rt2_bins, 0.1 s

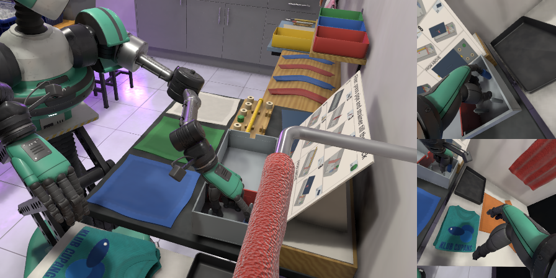R 469 -184 198, -1 -1 -100, 99 14 -1, 96, tips 15 -12 123, 21 106 124, 4 106 125, -13 107 122, -28 104 102. L 649 105 59, 0 -2 -100, -92 -39 0, 21, tips 14 -40 125, 20 -108 119, 6 -44 74, -10 -40 66, -23 -39 60. Base. Camera 969 -353 664, -53 63 -57, 75 66 4

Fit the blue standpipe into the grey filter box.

0 128 128 128 128 128 128 0 128 128 128 128 128 128 128 128 128 128 128 128 128 128 128 125 127 127 127 129 128 191 128 128 128 127 128 127 128 128 128 128 128 128 128 128 128 128 128 128
